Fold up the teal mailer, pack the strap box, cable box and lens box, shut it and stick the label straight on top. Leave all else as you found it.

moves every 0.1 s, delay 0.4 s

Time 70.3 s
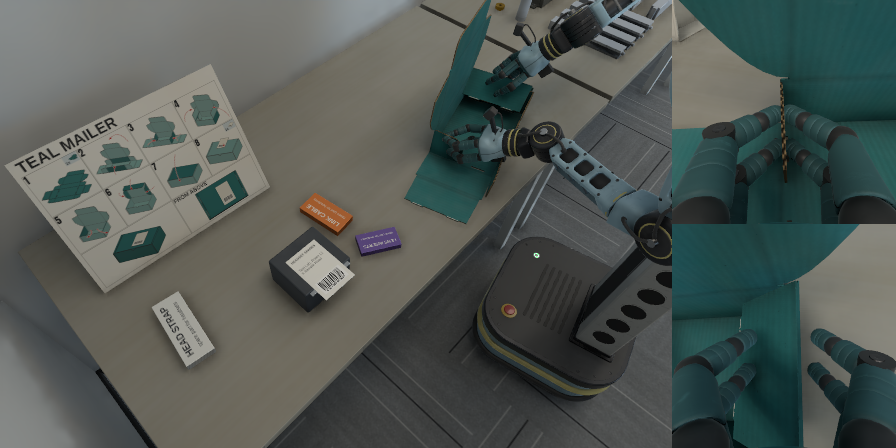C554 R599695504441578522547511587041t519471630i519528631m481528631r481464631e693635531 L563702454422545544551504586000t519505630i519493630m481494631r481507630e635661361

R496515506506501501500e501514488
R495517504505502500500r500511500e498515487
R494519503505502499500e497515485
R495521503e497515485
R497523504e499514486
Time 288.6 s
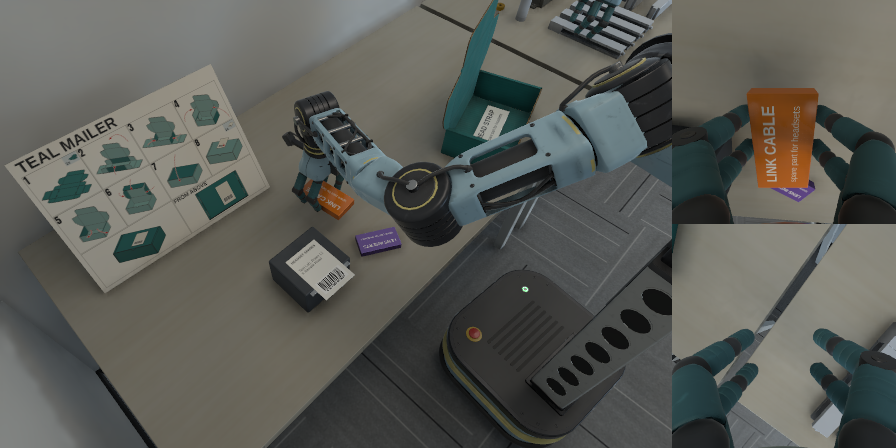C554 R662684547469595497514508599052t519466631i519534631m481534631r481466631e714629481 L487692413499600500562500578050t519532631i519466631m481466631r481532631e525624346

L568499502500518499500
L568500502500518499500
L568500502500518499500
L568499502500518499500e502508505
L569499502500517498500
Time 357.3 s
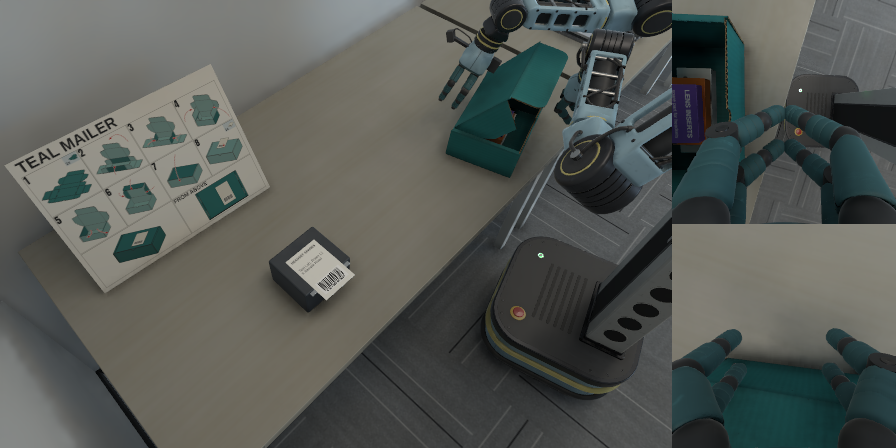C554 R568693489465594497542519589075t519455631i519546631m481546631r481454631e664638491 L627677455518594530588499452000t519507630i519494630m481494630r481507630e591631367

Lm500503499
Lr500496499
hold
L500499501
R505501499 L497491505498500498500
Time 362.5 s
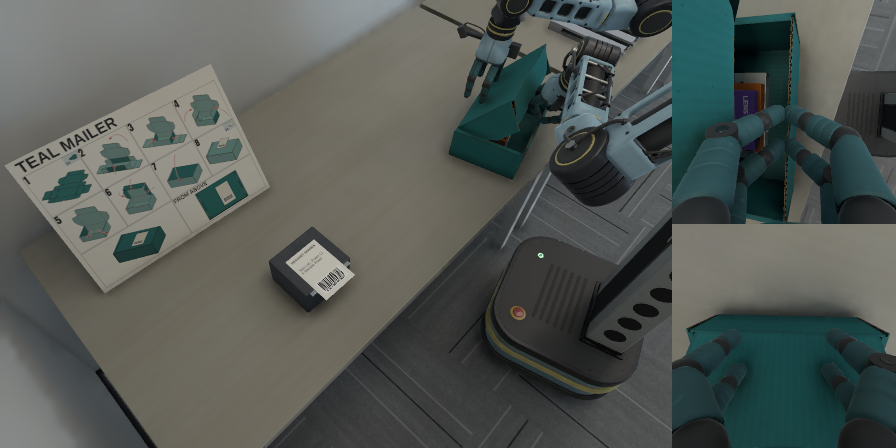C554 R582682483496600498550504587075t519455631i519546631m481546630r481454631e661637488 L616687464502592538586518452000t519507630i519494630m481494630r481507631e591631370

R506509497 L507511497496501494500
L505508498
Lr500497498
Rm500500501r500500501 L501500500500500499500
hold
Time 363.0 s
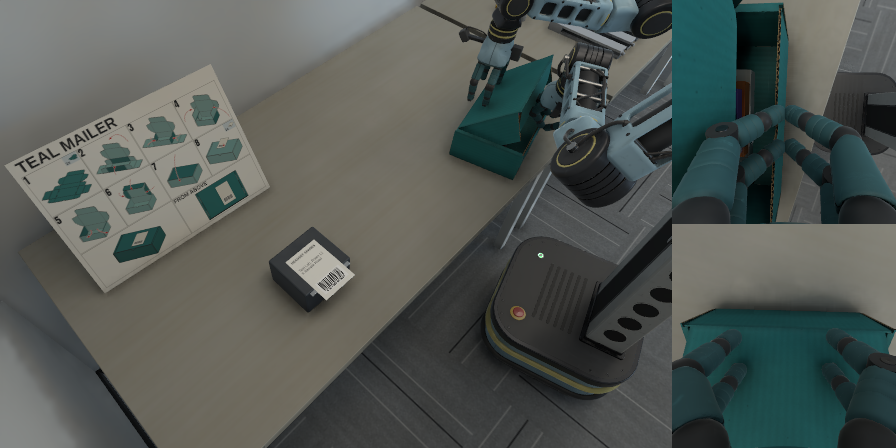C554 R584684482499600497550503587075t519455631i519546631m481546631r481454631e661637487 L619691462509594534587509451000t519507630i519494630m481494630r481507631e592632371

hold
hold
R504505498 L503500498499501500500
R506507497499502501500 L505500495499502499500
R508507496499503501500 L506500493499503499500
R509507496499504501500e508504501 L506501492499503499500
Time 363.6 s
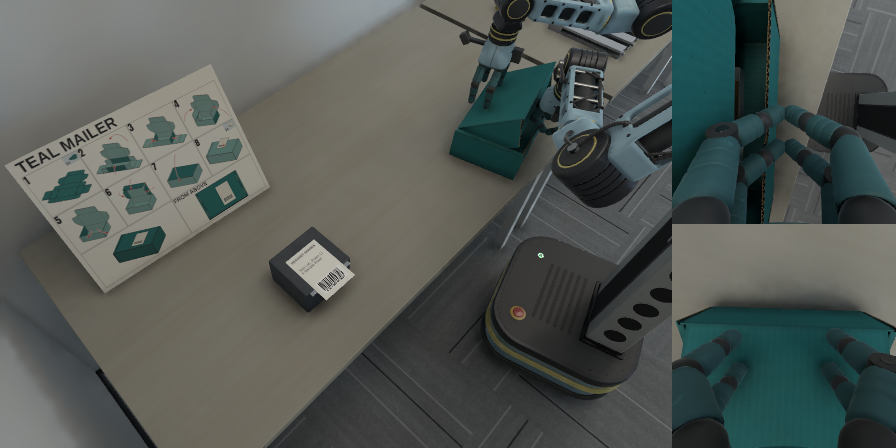C554 R585685482499600497549503587075t519455631i519546631m481546631r481454631e661637487 L620693461512594533587505451000t519507630i519494630m481495630r481508630e593632371

R508508497 L506503494499502498500
R506509497 L506507496499501498500
R506510498m500498501 L505509497498501497500t500498499i500502499
R506510497 L505508497
R507511497 L509504495499500498500t500498499
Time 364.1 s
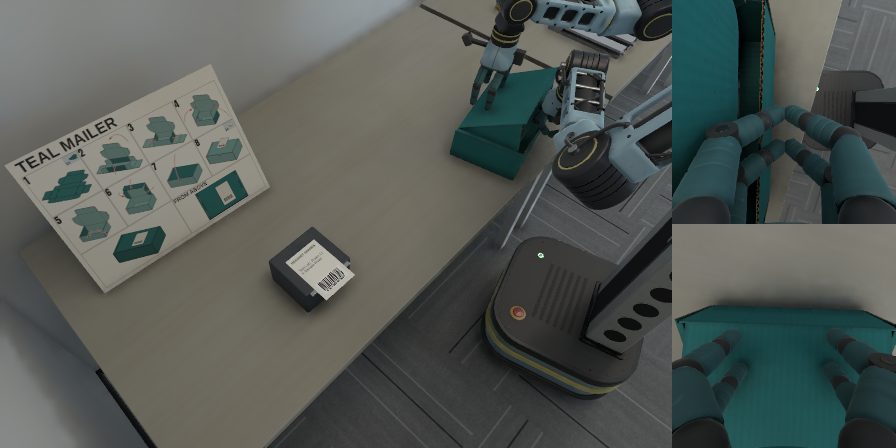C554 R586686481499600497551503586075t519455631i519546631m481547631r481455631e663638487 L622693459514594531586504449000t519507630i519494630m481494630r481508630e593632369

R508511497499501501500m500497501 L512497493t500498499
R507511497 L511488493e497498496
R505510498 L508480494
R502508499m500497501 L505476495
R502507499 L503475495r500496499
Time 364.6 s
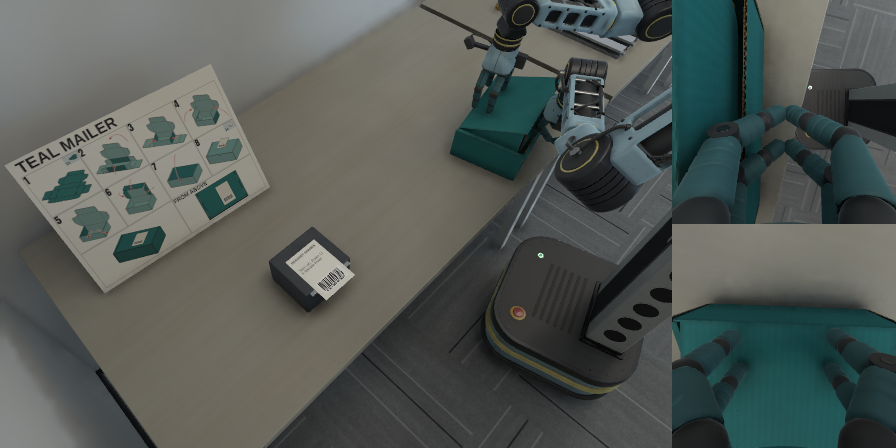C554 R588688480499600498551502586075t519455631i519546631m481547631r481454631e665639487 L625697457518594529585500448000t519508630i519495630m481494630r481507630e594633368

R502506499 L500474495
R502506499m500496501 L497472496t500501501i500498501m500499501r500500501
R502507499 L495472495r500500501
R502506499 L494473495t500507501i500492501m500493501r500506501
R502506499 L494479496t500505500i500494500
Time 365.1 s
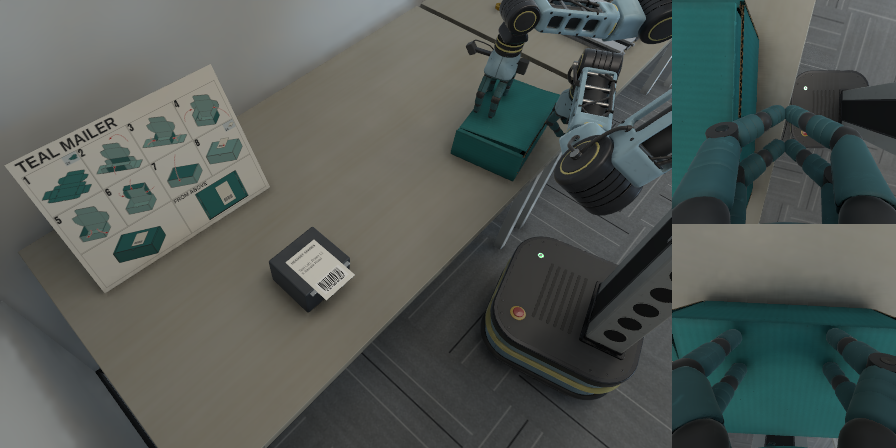C554 R589690479499600498552502585075t519455631i519546631m481547631r481454631e666640486 L627688454518594529585500448000t519507630i519494630m481494630r481507630e592631366

Rm500495501 L494486497t500506500i500493500m500492500r500507500
R502506500 L495491498m500496500
Rm500495500 L495492498t500505500i500495500m500495500r500505499
R502507500 L495492498t500503500
Rm500494500 L495492498t500505500i500495500m500495500r500505500
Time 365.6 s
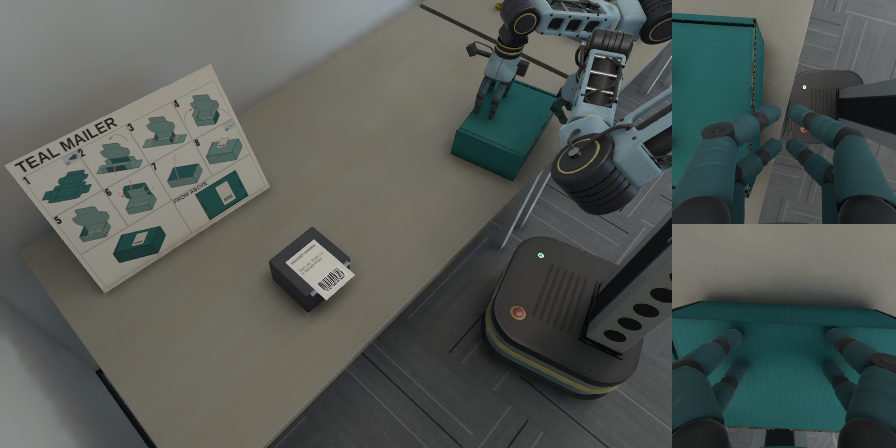C554 R589691479499600498552502585075t519455631i519546631m481547631r481454631e666640486 L625677452518594530585500448009t519513631i519488631m481488631r481512632e589628364

L495493498t500503500
L495494498
Ri500501501 L497495499t500499500i500499500m500499500r500501500
Rm500494501 L499497499t500499500
L500499500i500501500
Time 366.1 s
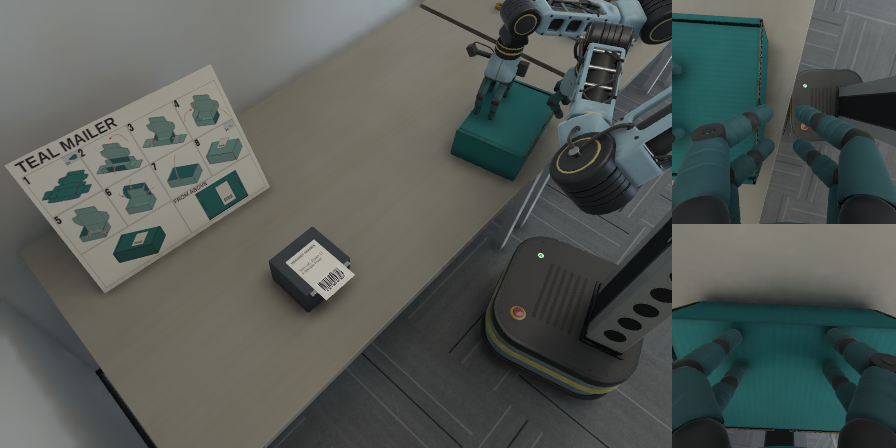C554 R589691479499600499552501585075t519455631i519545630m481546631r481454631e666640486 L622673451518594529585500448022t519519631i519481631m481482631r481518631e587626363

hold
hold
Ri500501502
R502504500m500493501
R506488503497500501500
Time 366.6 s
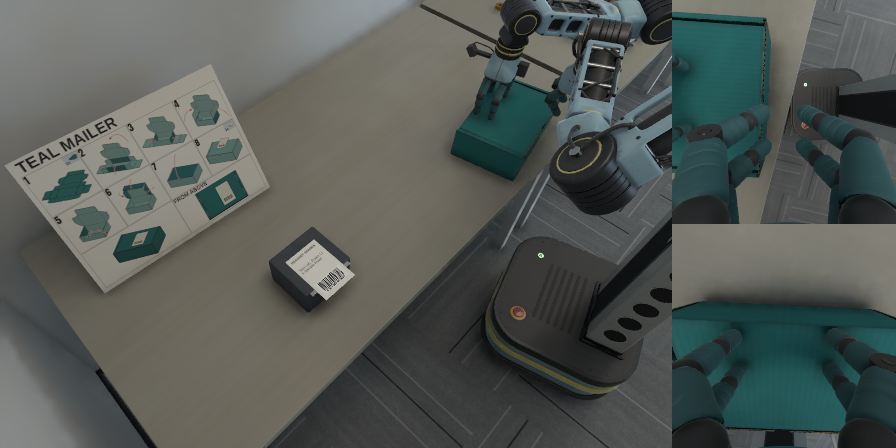C554 R589691479499600499552501585075t519455631i519545631m481546631r481454631e666640486 L621672450518594529585500448023t519519631i519480631m481480631r481520631e587626362

R512472509498499502500t500501500i500500501m500497500
R526469520499496505500t500505500i500493500m500495500r500507500
R540480530501494507500t500511500i500483499m500488499r500516500
R550493537502492509500t500503500i500500499m500500499r500503500e560509528
R553499541502492509500t500502500i500499499m500501500r500501500e566503529
R553501542502491509500i500502499m500504500e569497528
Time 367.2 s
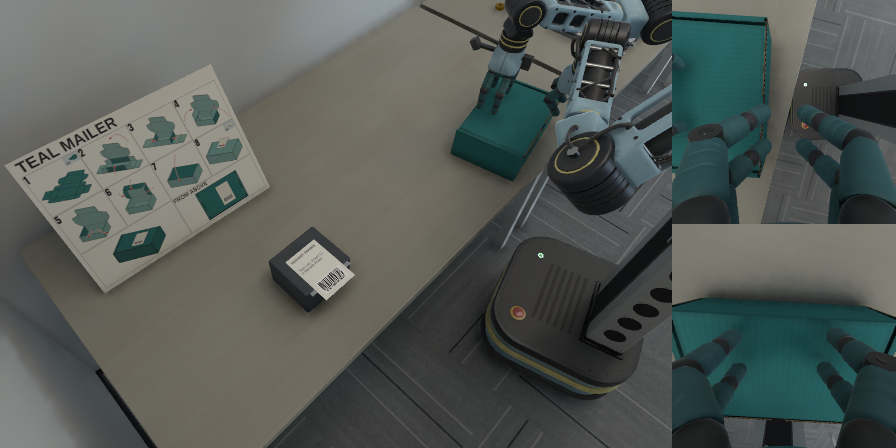C554 R592685482496600498550504586073t519456631i519545632m481541632r481455631e670642488 L621672451518594529585500448023t519519631i519481631m481480631r481520631e587626363

R553502542503491509500i500500499m500499500r500500499e570491525
R553502542503491509500t500505499i500494499m500492499r500507499e571484522
R553502541503491509500t500505500i500495500m500496500r500504500e571477520
R553502541503491509500t500508500i500488499m500489499r500511499
R550501539503492508500t500501500i500499500m500499500r500501500
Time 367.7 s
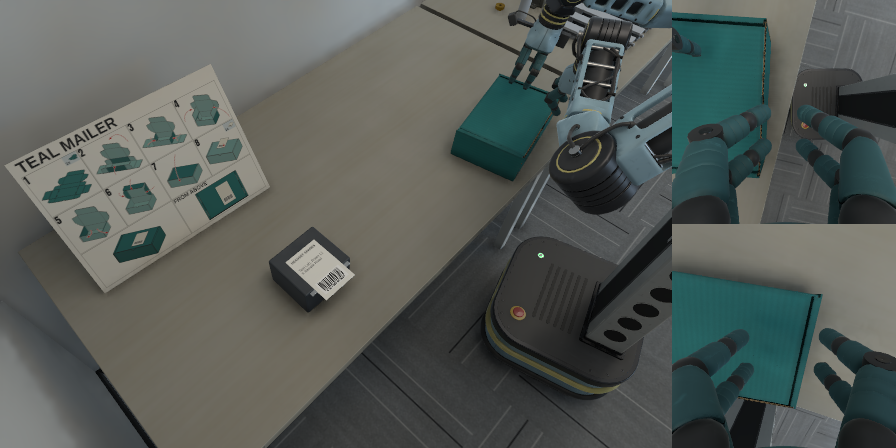C554 R614683499482598499539508592061t519461631i519539631m481538631r481461631e699643500 L621672451518594529585500448023t519519631i519481631m481480631r481520631e587626362

R535500527502494506500t500499500i500501500m500502500r500499500
R518500514
hold
hold
hold
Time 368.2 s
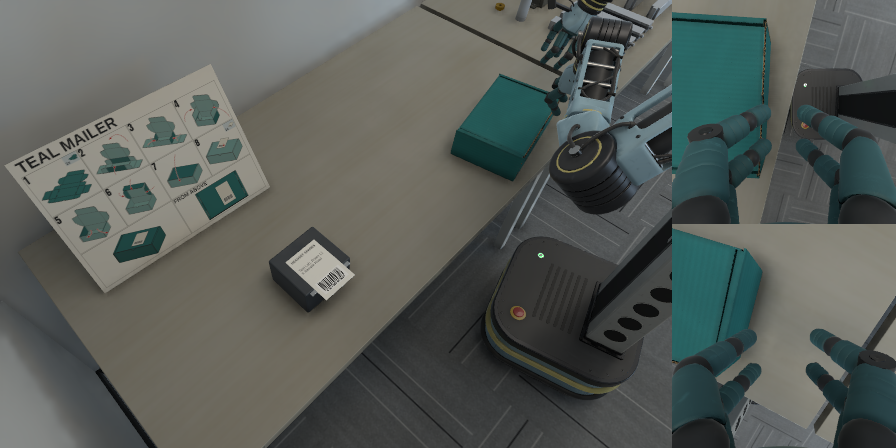C554 R635684516470595500527509596050t519467631i519533631m481531631r481468631e727631506 L621672451518594529585500448023t519519631i519481631m481480631r481520631e587626362

hold
hold
R501499501 B500502499
R502499503 B500505497
R502499504501499500500 B501508496
R503499505 B501510495
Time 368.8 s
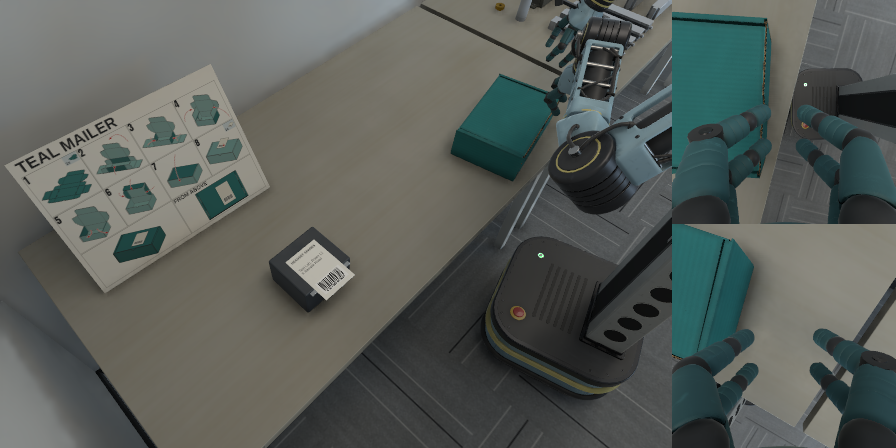C554 R636684517469595500525508596052t519466631i519534631m481534631r481466631e729630506 L621672451518594529585500448023t519519631i519481631m481480631r481520631e587626363

R503499507 B501511494
R504500509500498500500 B502513493
R505500511 B502514493
R505500512500498500500 B502515493
R505499511500498500500 B502515492
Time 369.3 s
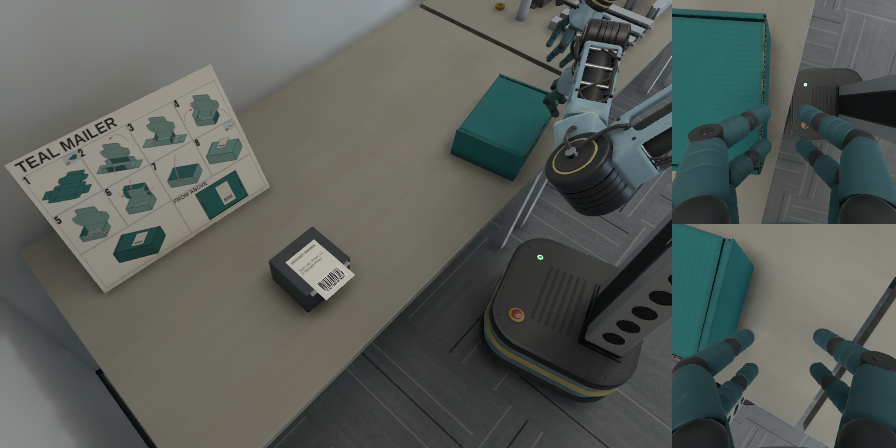C554 R636684517469595501526508596052t519466631i519534631m481534631r481466631e729629503 L620672449518594529585500447023t519519631i519481631m481480631r481520631e583626361

R505499511 B502515492
R505500511500498500500 B501514492
R505500511 B501514493
R505499510500498500500 B501512494
R503499508 B501510495
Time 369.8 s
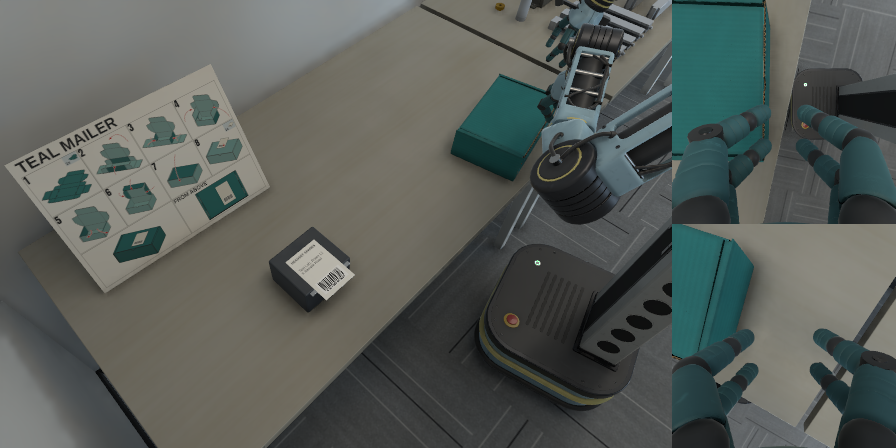C554 R636684517469595500526508596052t519466631i519534631m481534631r481466631e727627497 L616672444519594528583500444023t519519631i519481631m481480631r481520631e577626357

R503499507 B501508496
R503500505501499500500 B501506497
R502500503 B500504498
hold
R501499500500500500500
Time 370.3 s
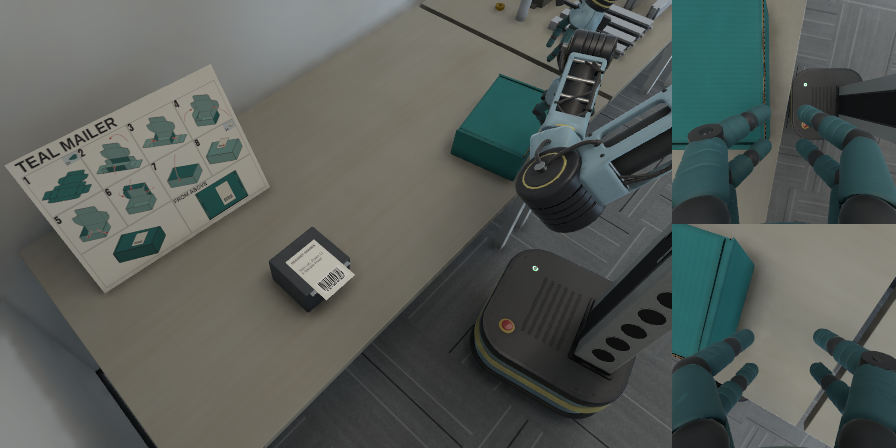C554 R636684517469595500526508596052t519466631i519534631m481534631r481466631e726626492 L612672440520594528582500442023t519519631i519481631m481480631r481520631e572626354

hold
hold
hold
hold
hold
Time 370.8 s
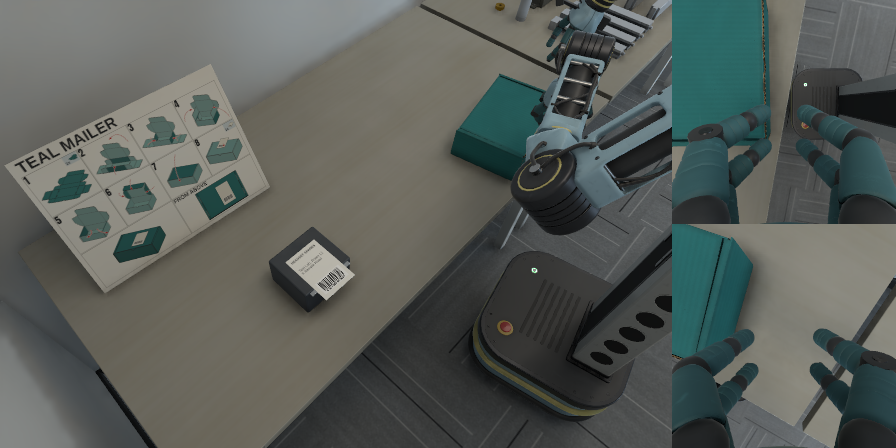C554 R637684517469595501526508596052t519466631i519534631m481534631r481466631e726626492 L612672439520594528581500442023t519519631i519481631m481480631r481520631e571626354

L501502499
R500498499e501505502 L501507499e500507500
Re501510503 L500512499e500513500
R500499499e502514504 L500515499e499517500
Re501514504 L500516499e499517500
R501500499e501512503 L500514499e500515500
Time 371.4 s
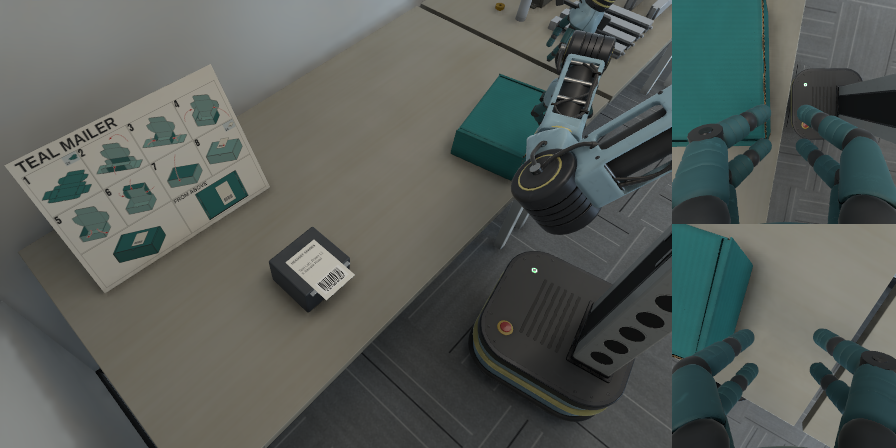C554 R637684517469595501526508596052t519466631i519534631m481534631r481466631e726626492 L612672439520594528581500442023t519519631i519481631m481480631r481520631e571626354

R501500499e500508502 L500509499e500510500
hold
L501501499
hold
hold
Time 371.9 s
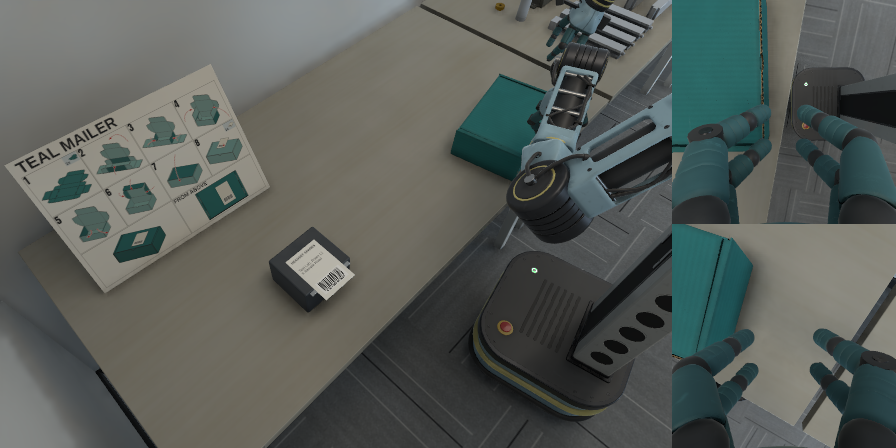C554 R637684517469595501526508596052t519466631i519534631m481534631r481466631e726631493 L612679440520594528582500442023t519519631i519481631m481480631r481520631e571633354

L483498484501500504500
L466497469502500507500t500501500i500499500
L452496458503500510500
L449496455504500511500r500501500
L449496455504500512500
L449496456503500512500t500501500i500499500m500499500
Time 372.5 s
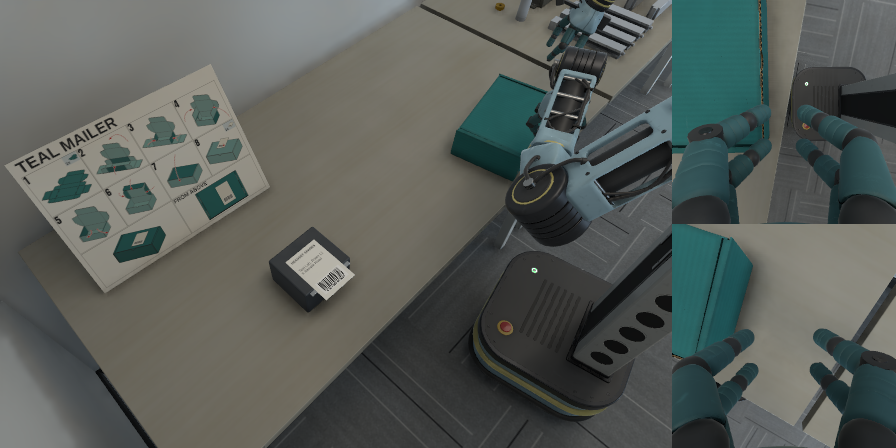C554 R637684517469595500526508596052t519466631i519534631m481534631r481466631e726631493 L609679437518594528581502442023t519519631i519481631m481480631r481520631e570630348

L449496457503500511500
L448496457503500511500
L448496456503501511500
L449495455503500512500r500501500
L450495455503500512500
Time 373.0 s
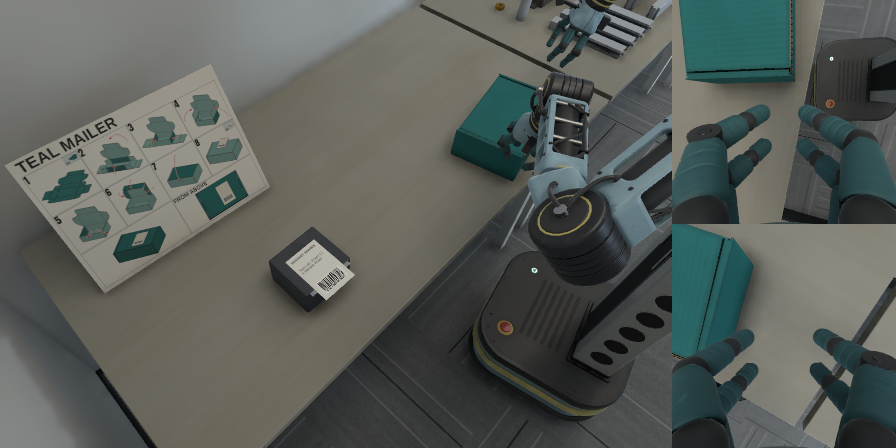C554 R637684517469595500526508596052t519466631i519534631m481534631r481466631e726631493 L586677418502594534580519443025t519521631i519479631m481480631r481521631e570612324

L450495456503500512500
L449496456503500512500
L448496456503500512500t500501500i500499500m500499500
L449496455503500511500
L449495455503500512500r500501500e514475493
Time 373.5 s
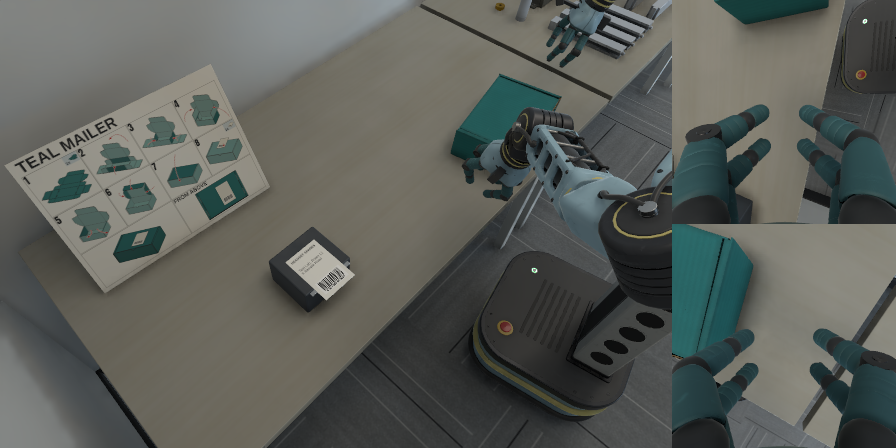C554 R637684517469595501526508596052t519466631i519534631m481534631r481466631e726631493 L563675400487591538575534444026t519521631i519479631m481479631r481521631e577590310

L449495455503500512500m500499500e511482496
L450496457503500511500i500499500
L454496460503500510500
L459496465503500509500e498490503
L461496466502500510500t500501500e503503498
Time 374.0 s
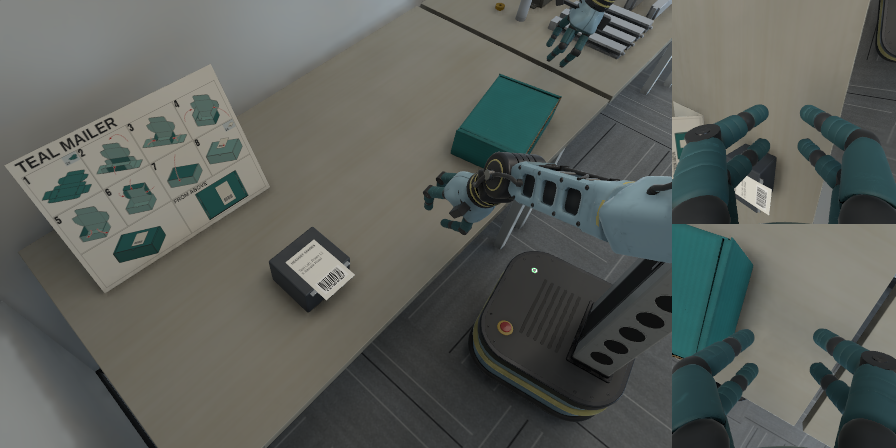C554 R637684517469595501526508596052t519466631i519534631m481534631r481466631e726631493 L541674381472586543568549445028t519522631i519478631m481478631r481522631e583576306

L459496464502499510500e510515491
L457495462503500510500m500499500e512526489
L455496461503500510500e510528491
Re500501501 L454496461504501511500e504528495
L465497471503500509500
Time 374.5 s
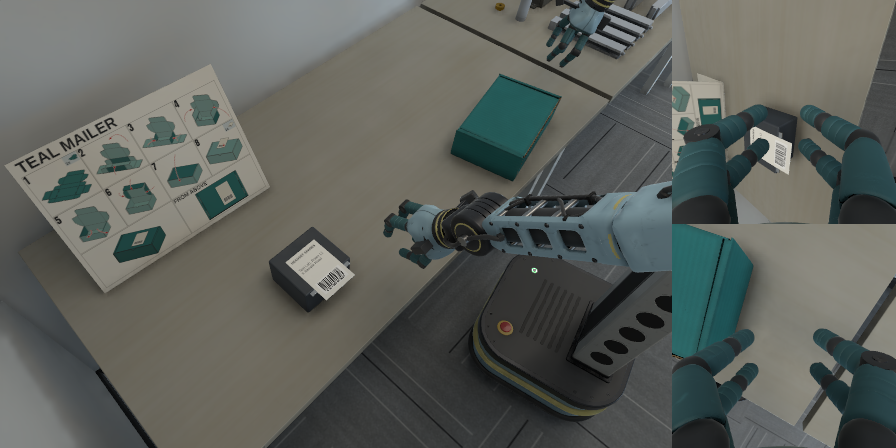C554 R636684517469595501526508596052t519466631i519534631m481534631r481466631e726631493 L521673365461579546560560447029t519523631i519477631m481478631r481523631e585575305

L480497485
L494498495500500503500
hold
hold
hold
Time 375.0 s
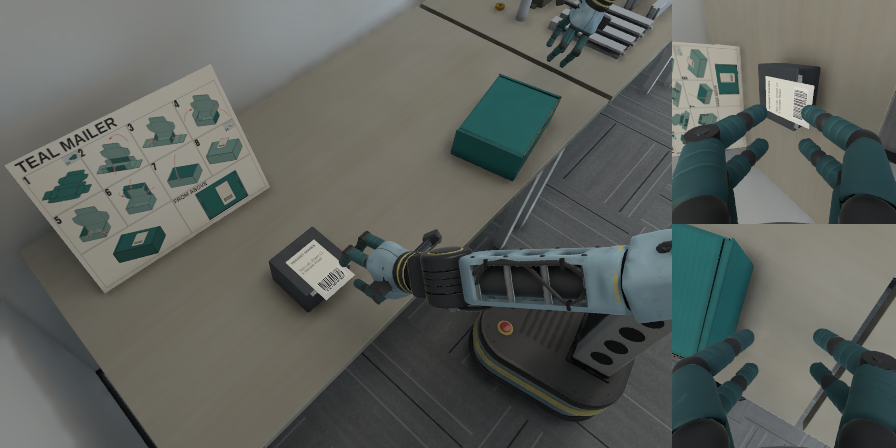C554 R636684517469595501526508596052t519466631i519534631m481534631r481466631e726632493 L503671350451571550551570451030t519523631i519477631m481477631r481523631e587585303

hold
Re500499500 Le503505498
Re499499500 Le506508497
Le508510497
Re500500500 Le507512497
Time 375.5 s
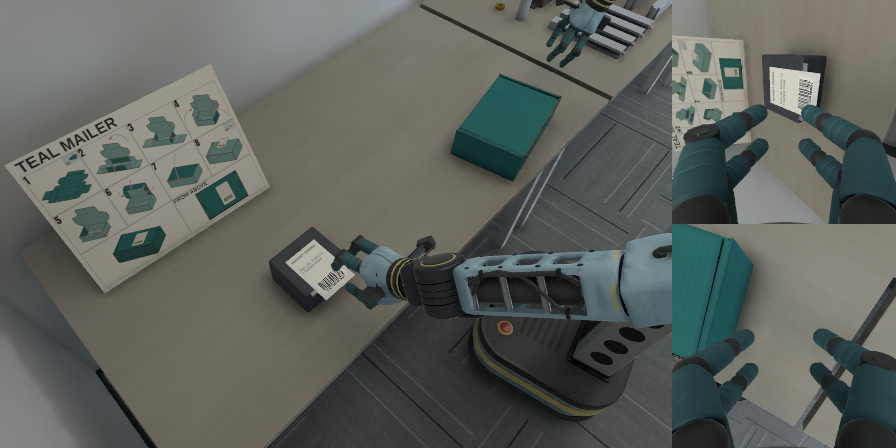C554 R637684517469595501526508596052t519466631i519534631m481534631r481466631e726631493 L502671349450571550550571450030t519523631i519477631m481477631r481523631e587585303

Le509514497
Le509515497
Le510515497
Le509518498
Le510517498
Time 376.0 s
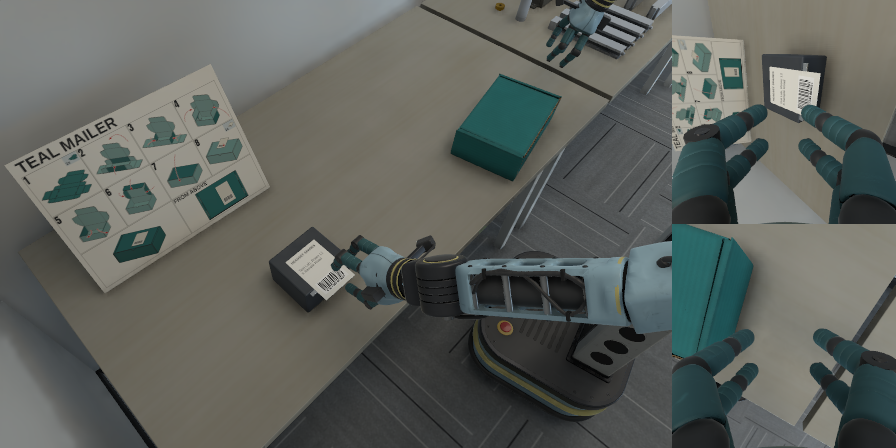C554 R637684517469595501526508596052t519466631i519534631m481534631r481466631e726631493 L502671349450571550550571450030t519523631i519477631m481477631r481523631e590590301

hold
hold
hold
hold
hold
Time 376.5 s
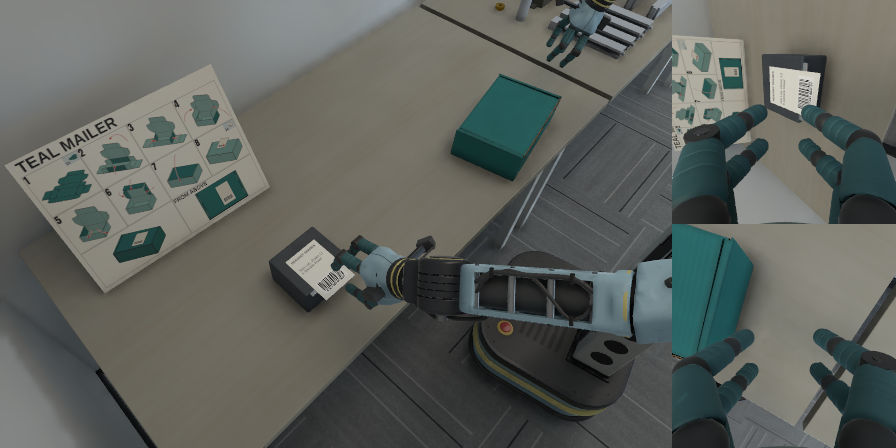C554 R637684517469595501526508596052t519466631i519534631m481534631r481466631e726631493 L502671349450571550550571450030t519523631i519477631m481477631r481523631e594596300

L500498500
L499496499499501501500
L497492499497501501500
L495489498496502502500e494491501
L492486500495503503500e494487501
L490483502494505503500e492486502
L489481506494506504500e490486503
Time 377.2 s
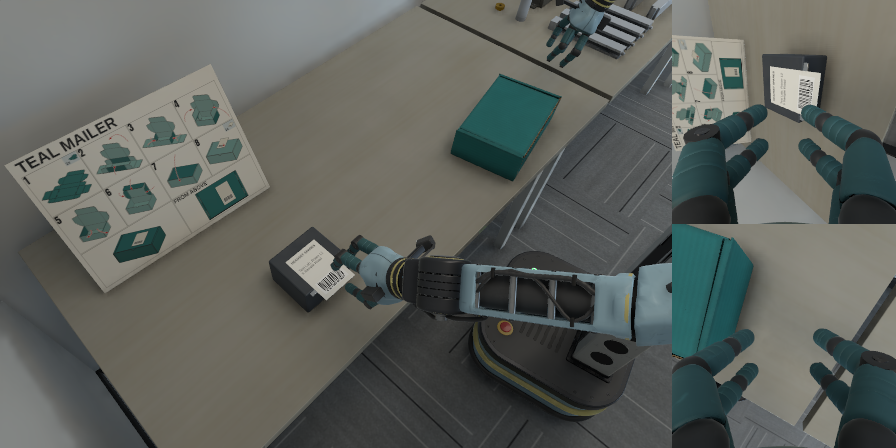C554 R637684517469595501526508596052t519466631i519534631m481534631r481466631e726631493 L501670349450571550550571450030t519523631i519477631m481477631r481523631e594596300

L488480510493507504500e488485504
L488480516493508504500e484485506
Re501500500 L489481523494509503500e482486509
L490484531495510503500e480490510
Re500500500 L493487539496511503500e479493513
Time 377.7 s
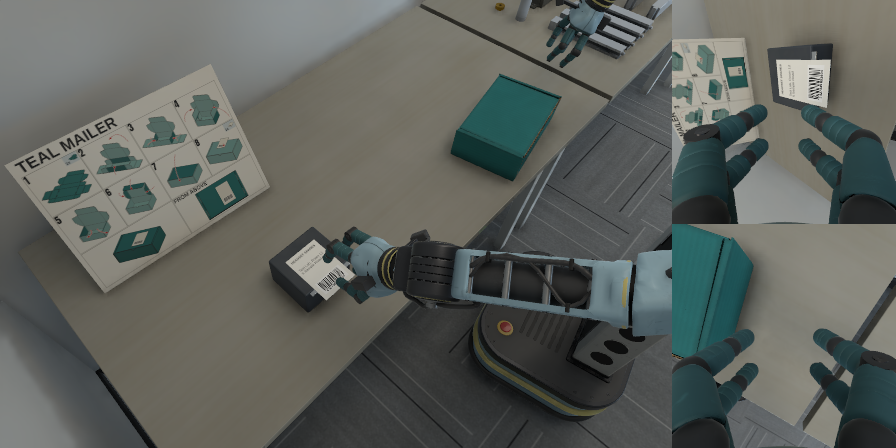C554 R637684517469595501526508596052t519466631i519534631m481534631r481466631e726631493 L497664350450572547543568441030t519523631i519477631m481477631r481523631e590590302

L496490545497512502500e478498513
L500495550499512501500e479503514
L504499553501512500500
L508503553503511499500
L512507551504510498500e483511515
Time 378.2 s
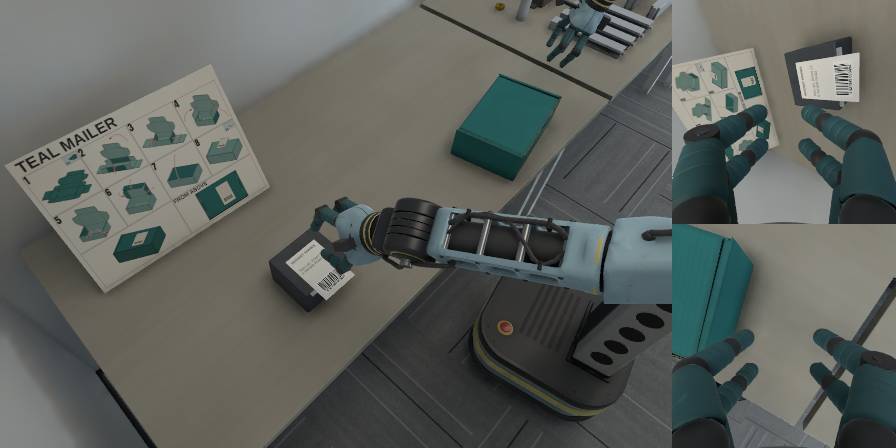C554 R636684517469595501526508596052t519466631i519534631m481534631r481466631e726631493 L492657362453574548531565430030t519523631i519477631m481477631r481523631e581586306

Re500502501 L515509546506508497500e490523511
L516511539507505496500e496530508
L517513531509502495500e503536504
L517517521510499494500e509540501
L514518507510495494500e515539497
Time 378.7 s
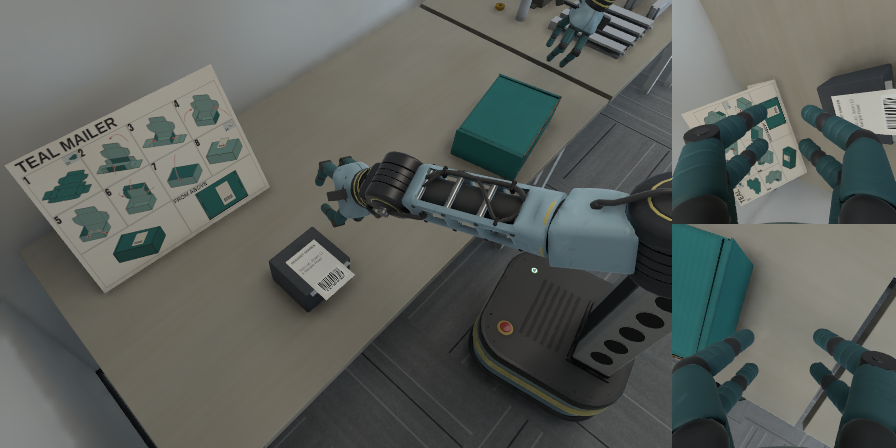C554 R636684517469595501526508596052t519466631i519534631m481534631r481466631e726631493 L495658384463573557519566428030t519523631i519477631m481477631r481523631e573590313

L509516492509493495500e519532494
L506513481507491496500e521525492
L504513471505490496500e524521490
L502512462503488497500e526517488
L501511455501487497500e527513487
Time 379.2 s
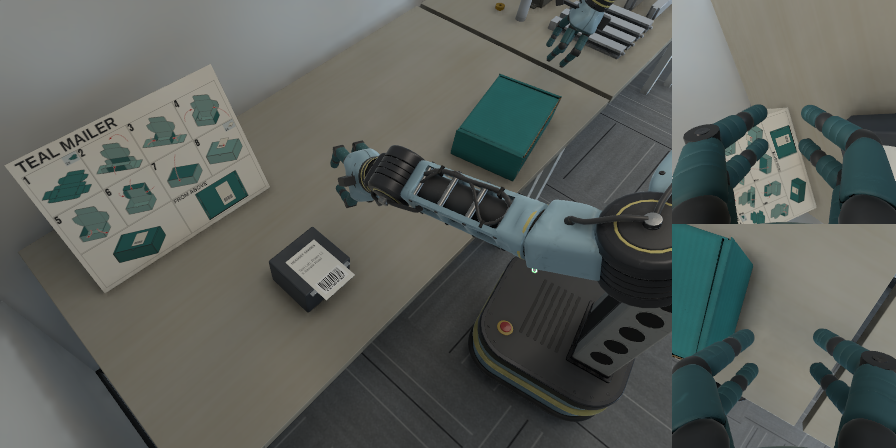C554 R637684517469595501526508596052t519466631i519534631m481534631r481466631e726631493 L501664395469569565524572435030t519523631i519477631m481477631r481523631e576604313

L500509450500487498500e527509487
L501507447499487498500
L501505447498488499500
L502503449497489500500
L502501454496490500500e519496490
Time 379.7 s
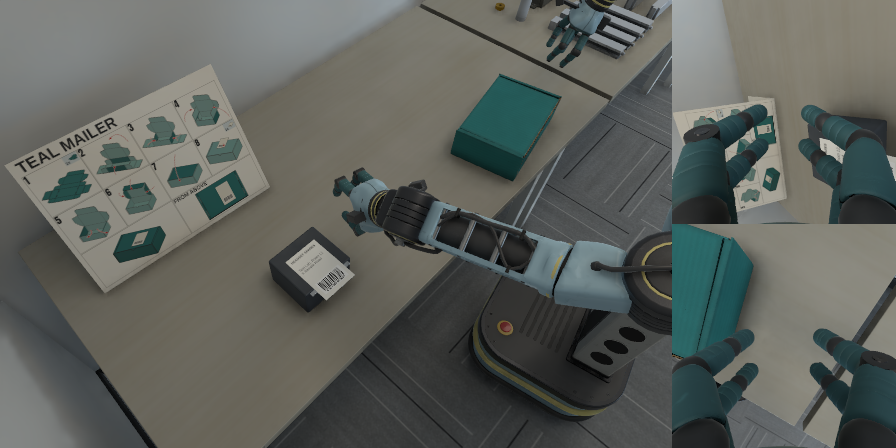C554 R637684517469595501526508596052t519466631i519534631m481534631r481466631e726631493 L502669380462567564538574445030t519523631i519477631m481477631r481523631e588611308

L502500460496492500500e516494491
L502499468497493500500e512494493
L502498476498495500500e509496495
L501498485498497500500
hold
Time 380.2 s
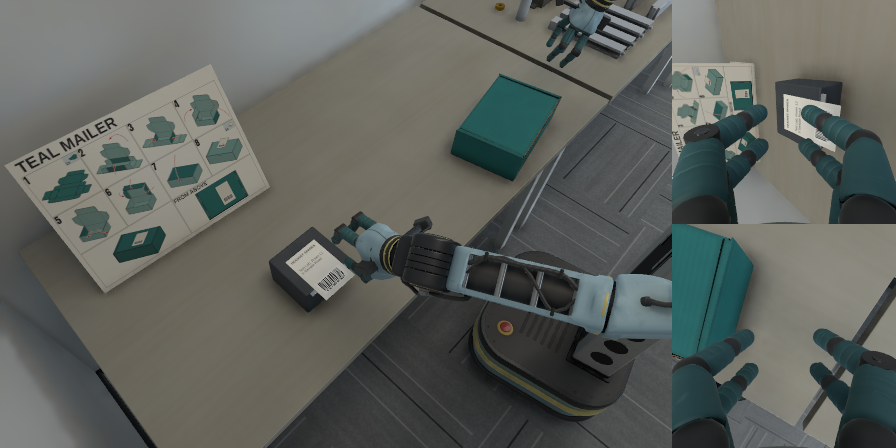C554 R637684517469595501526508596052t519466631i519534631m481534631r481466631e726631493 L502671358453569555548572450030t519523631i519477631m481477631r481523631e598611303

hold
hold
L501499500
hold
hold
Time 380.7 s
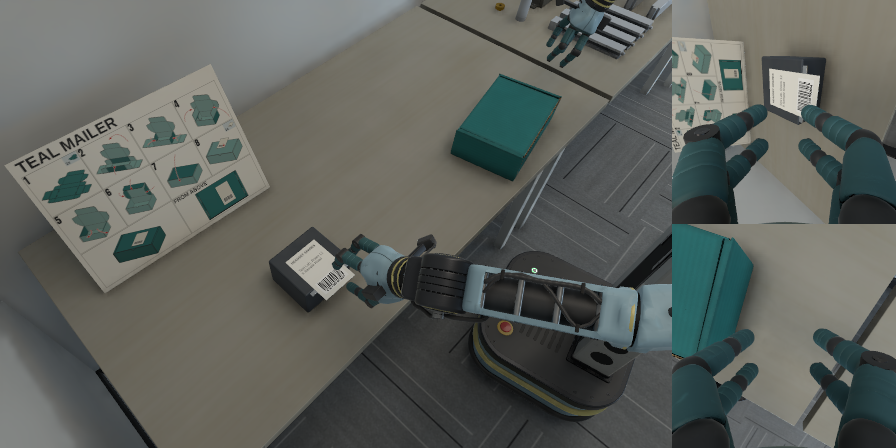C554 R637684517469595501526508596052t519466631i519534631m481534631r481466631e726631494 L502671350450571550550571450030t519523631i519477631m481477631r481523631e600610302

L503508498505500505500
L504517496510500511500
L505524496514499514500
L505526497515499516500
L504528499515500516500
L503530500515500516500t500499500m500501500
L501531503515500515500
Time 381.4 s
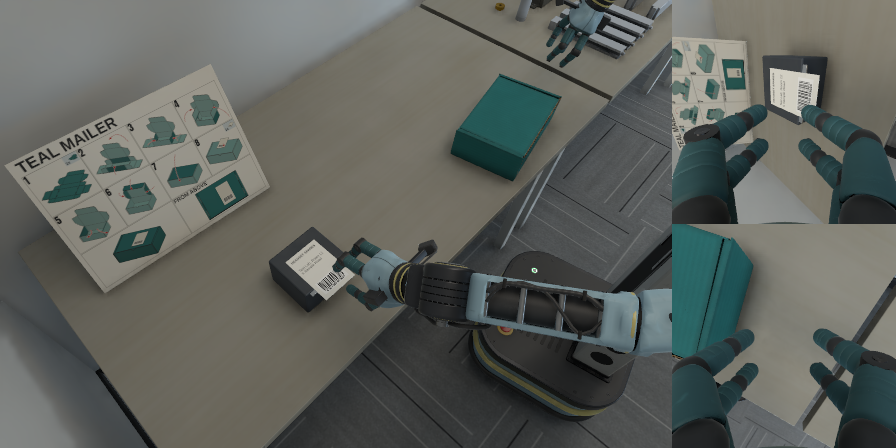C554 R636684517469595501526508596052t519466631i519534631m481534631r481466631e726631494 L502674349445564554545577455030t519523631i519477631m481477631r481523631e605619305

L499532504514500515500i500502500r500498500
L496530506513500515500i500501500m500501500r500499500
L494527509512499513500t500499500i500501500r500498500
L490520513509499509500m500501500r500499500
L487513516505499505500i500502500r500498500
